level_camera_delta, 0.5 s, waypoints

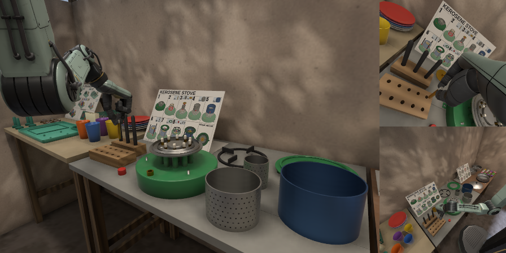R -287 176 828, -1 100 1, 67 0 74, 0, tips 19 42 148, 22 65 151, 8 53 77, -13 50 69. Base. Camera 357, -1 25 97, 100 3 0

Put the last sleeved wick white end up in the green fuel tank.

R590476426499525500501t501509498i501490497m500501499r500501499
